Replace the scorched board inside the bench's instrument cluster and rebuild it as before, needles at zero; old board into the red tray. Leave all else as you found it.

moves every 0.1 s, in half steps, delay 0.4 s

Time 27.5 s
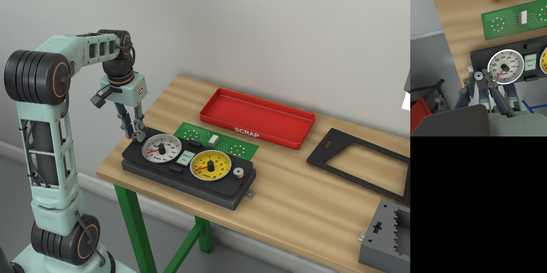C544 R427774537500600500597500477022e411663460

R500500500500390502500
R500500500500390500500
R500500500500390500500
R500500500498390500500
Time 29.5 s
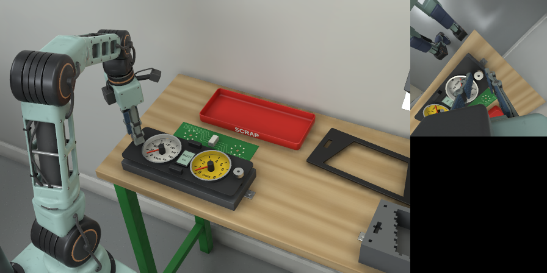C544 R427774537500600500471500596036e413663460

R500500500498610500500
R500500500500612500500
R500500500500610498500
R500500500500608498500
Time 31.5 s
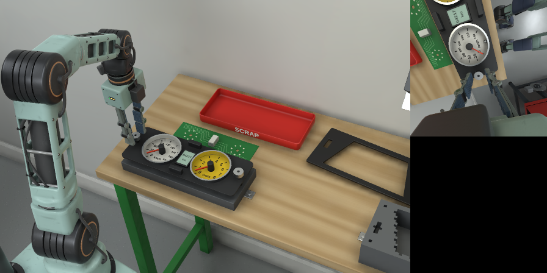C544 R427774537500600500440500420036e409663461

R500500500500510500500
R500500500500504500500
hold
hold
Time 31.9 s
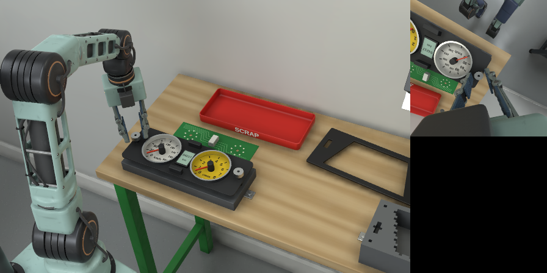C544 R427774537500600500402500481036e409663461

hold
hold
R500500500500456500500
R500500500500410500500
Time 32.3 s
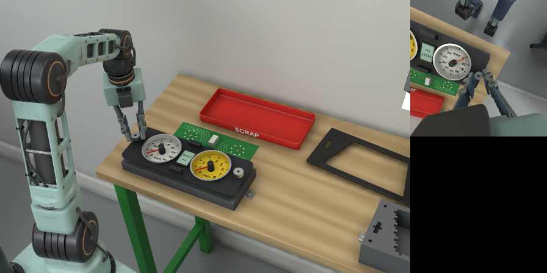C544 R427774537500600500401500484023e409663461

R500500500500394500500
R500500500500396500500
R500500500500394500500
R500500500500392502500
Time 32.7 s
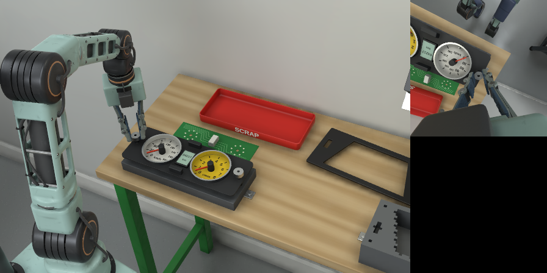C544 R427774537500600500408500462022e409663461

R500500500500396502500
R500500500500394500500
R500500500500394500500
R500500500500396502500
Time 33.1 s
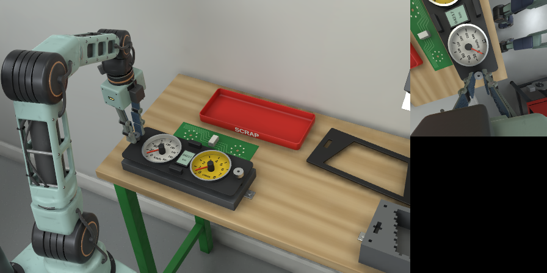C544 R427774537500600500455500411022e409663461

R500500500500394502500
R500500500500394502500
R500500500500394502500
R500500500500396500500
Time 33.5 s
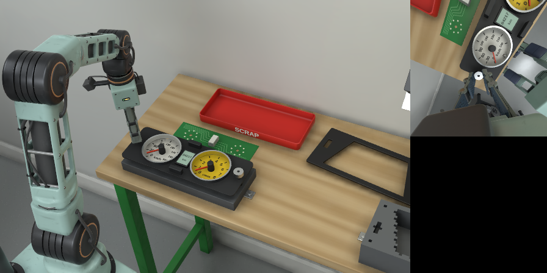C544 R427774537500600500533500405022e410663461

R500500500500396500500
R500500500498394502500
R500500500498394500500
R500500500500394500500
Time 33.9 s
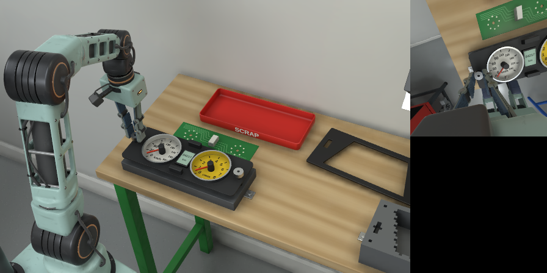C544 R427774537500600500591500458022e411663460

R500500500500394502500
R500500500500400500500
R500500500500434500500
R500500500500470500500
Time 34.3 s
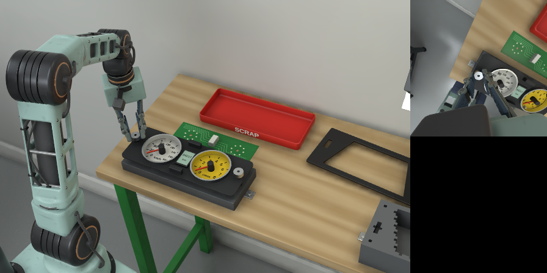C544 R427774537500600500593500536022e412663460

R500496500500488500500
R500494500
R500496500500498500500
hold
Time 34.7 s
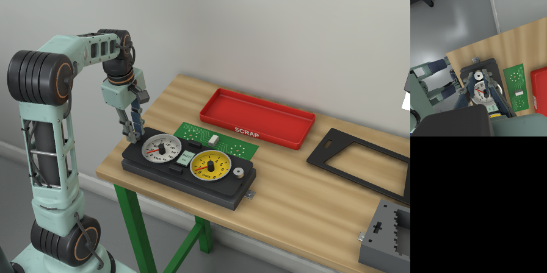C544 R427774537500600500550500586022e412663460

hold
R500482500
R502466502500504500500
R509468511500514500500
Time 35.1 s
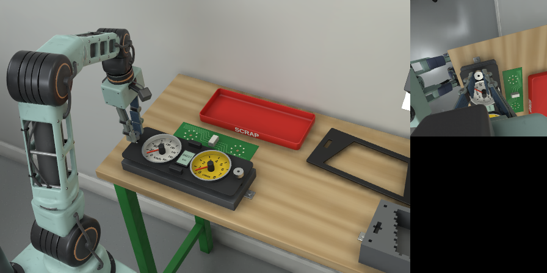C544 R427773537500600500545500589022e412663460

R519482525500524500500
R529496540498530500500
R538506553500534500500
R543516560500534500500
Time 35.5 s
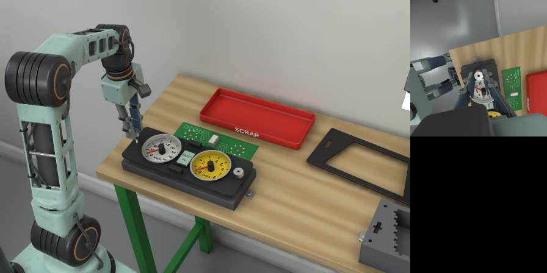C544 R427769537500600500546500589022e411663458

R545522560502534500500
R545530560502536498500
R545538560502536498500
R539550557500534498500
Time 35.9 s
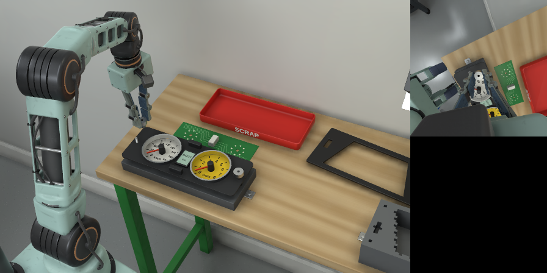C544 R433767545500600499564501577022e416665466

R536560551500534498500
R524558533502526498500
R512548516502518498500
R505532505
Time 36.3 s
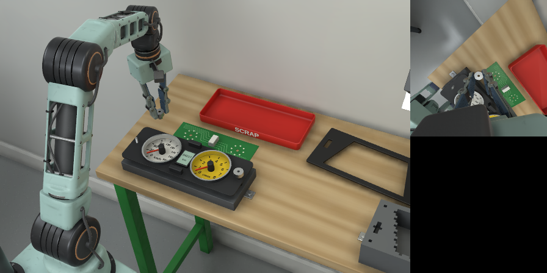C544 R443774559500600499582501557022e423672480

R502520502502502500500
R500508500
hold
hold
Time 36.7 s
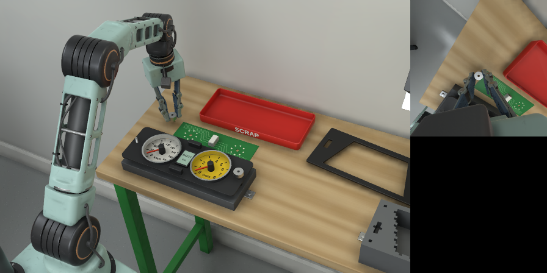C544 R449786566500600499592500539022e427679490

R500502500500500500514
hold
R500500500
hold
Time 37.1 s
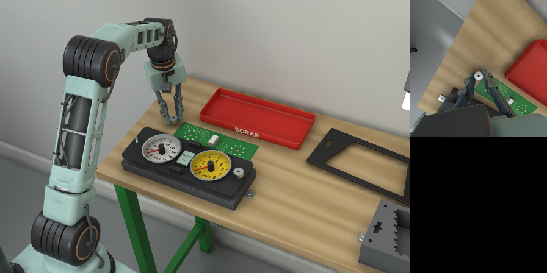C544 R449788567500600500593500538022e427680491

hold
hold
hold
hold
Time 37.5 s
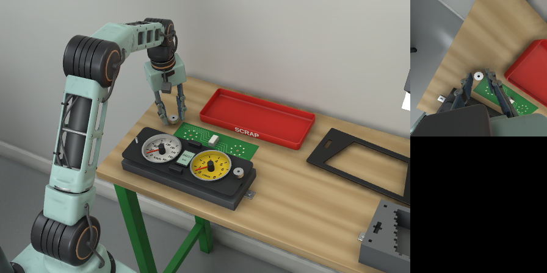C544 R449789567500600500593500538036e427680491

R500480498500502500500
R503462494500508500504
R513452477500520500500
R527452459500530500500
R540456441500536500500
R545464433500536502500
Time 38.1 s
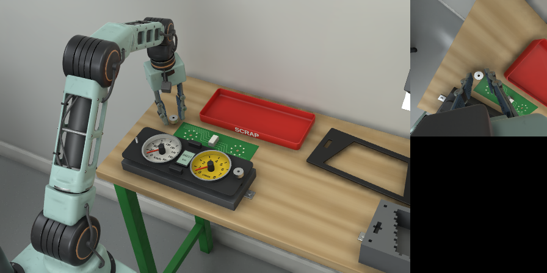C544 R449787567500600500593500537036e427679490

R550470426498536502500
R552474422498536500500
R555478418500538500500
R555480416500538500500
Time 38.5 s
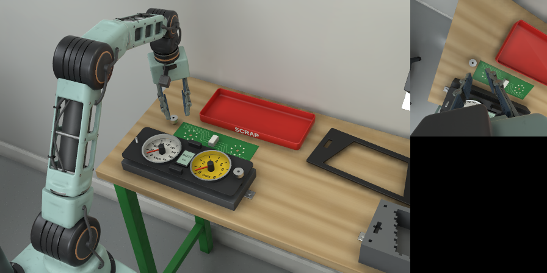C544 R456776556500600501599500514040e425672479

R555484418498536500500
R555486420498536500500
R553490420498536500500
R553492420498536500500
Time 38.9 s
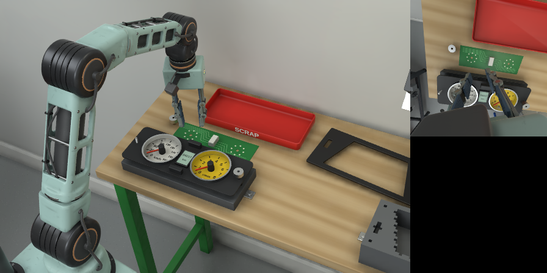C544 R466771541500600501599500489040e424668471

R552494422498536500500
R552496426500536500500
R545502431500538500500
R540506443498536500500
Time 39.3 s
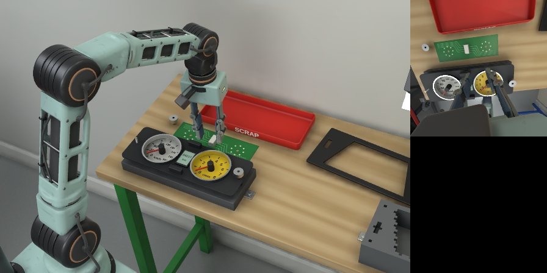C544 R480767521500600500591500459040e423665461

R527510461498528500500
R515512480498526500500
R505508493498554498500
R500502498498588498500
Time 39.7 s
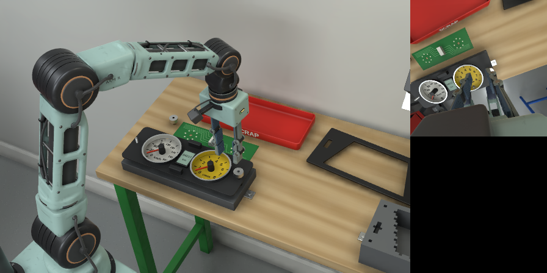C544 R489767507500600501578501438040e423665458

R500500500500602500500
R500500500500604500500
R500500500500606500500
R498500502500606500500
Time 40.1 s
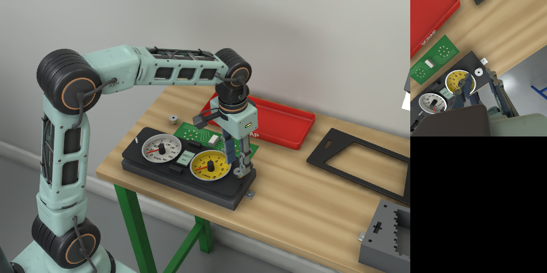C544 R493769501500600500548500412040e424665458

R500500500500606500500
R500500500500606500500
R500500500500606500500
R500500500498604500500
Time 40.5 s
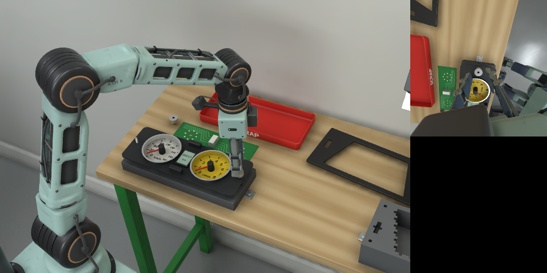C544 R493769501500600500481500402040e424665459

R500500500498604500500
R500500500500600498500
R500502500500562498500
R500504500500520500500
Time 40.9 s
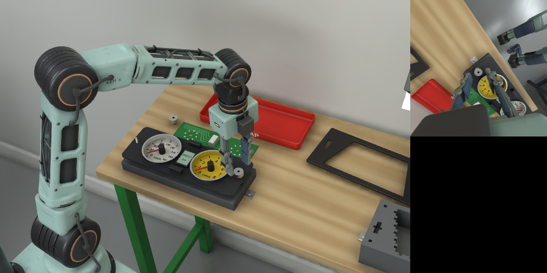C544 R493769501500600500415500447040e423665461

hold
hold
hold
R500516500
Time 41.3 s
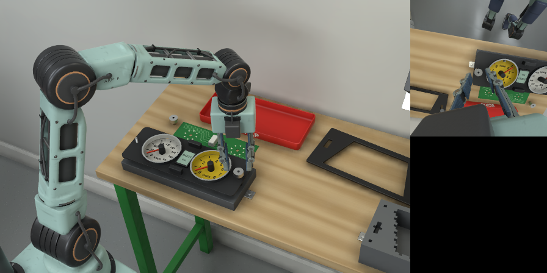C544 R493769501500600500401500511040e422665462

R502528500
R502524502
R500514502
R500506500
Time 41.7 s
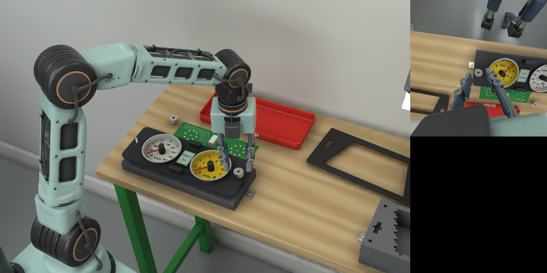C544 R493770501500600500401500511040e422665462

hold
hold
R500502500500500500472
hold
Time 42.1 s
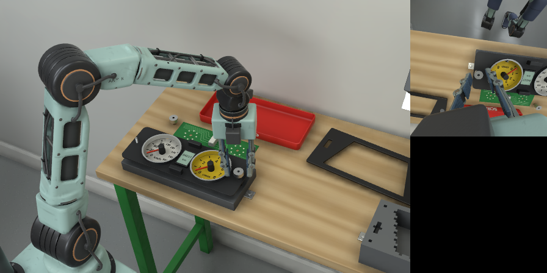C544 R493774501500600500401500511040e423666464

hold
hold
hold
hold
hold
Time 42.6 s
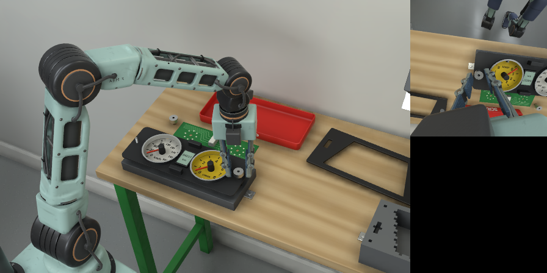C544 R494775501500600500401500511029e424666464

hold
hold
hold
R500500500500454500500
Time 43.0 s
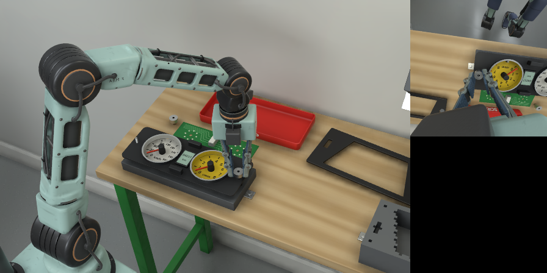C544 R493775501500600500401500511022e424666464

R500500500500410500500
R502500500500396500500
R502500500500394500500
R502500500500392500500
R502500500500394500500
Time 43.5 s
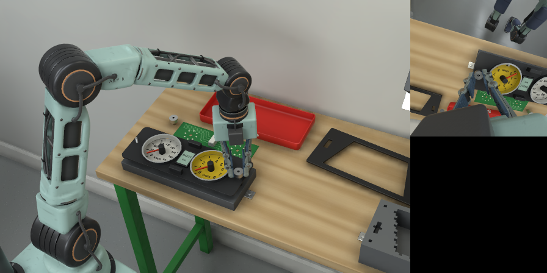C544 R493775501500600500401500487022e424666464

R502500500500394500500
R502500500500392502500
R502500500500394502500
R502500500500394502500
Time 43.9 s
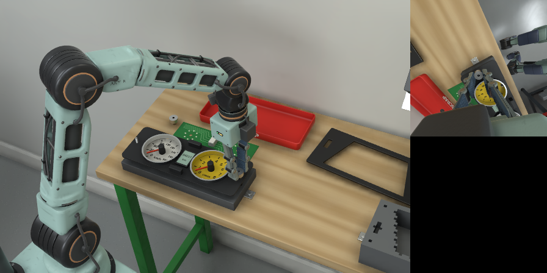C544 R493775501500600500440500420022e425666462

R502500500500394500500
R502500500500396500500
R502500500500394500500
R502500502500394502500
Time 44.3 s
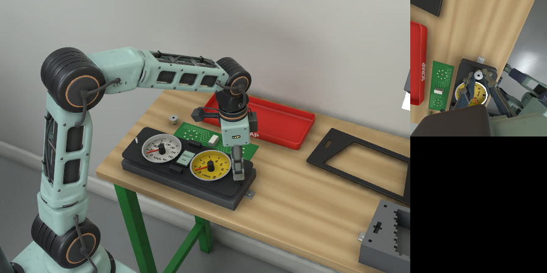C544 R493775501500600500527500404022e426666460

R502500502500394502500
R502500502502394500500
R502500502502394500500
R502500502502392502500
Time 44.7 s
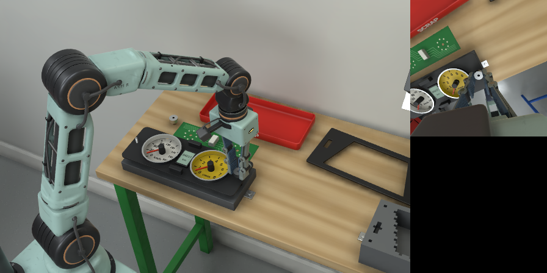C544 R493775501500600500583500444022e427666458

R502500502500394502500
R502500502500394502500
R500500502500394502500
R500500502500394502500
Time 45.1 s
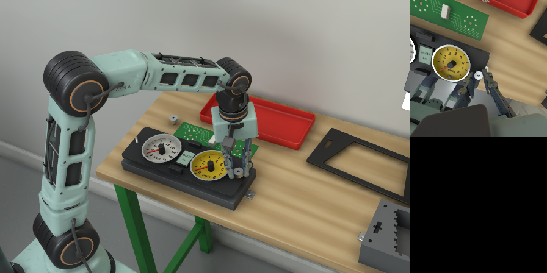C544 R493775501500600500598500521022e428666457

R500500500500392502500
R500500500500402502500
R500500500500434500500
R500500500500470500514
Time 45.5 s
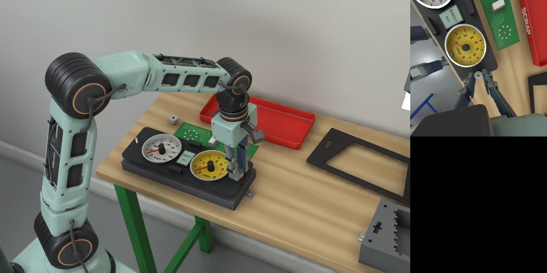C544 R494775501500600500553500585022e429666456

R500500500500488500500
R500500500500502500500
R500500500500544500500
R500500500500588500500
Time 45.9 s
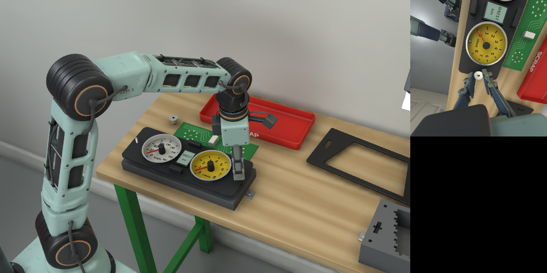C544 R494775501500600500496500600022e430666454

R500500500500608500500
R500500500500610500500
R500500500500610500500
R500500500500610500500
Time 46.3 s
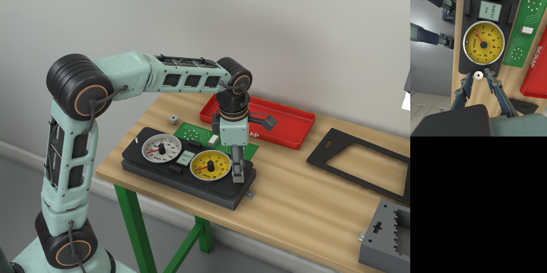C544 R494775501500600500526500597036e429666455

R500500500500612500500
R498500500500608500500
R498500500498608500500
R500500500498610500500
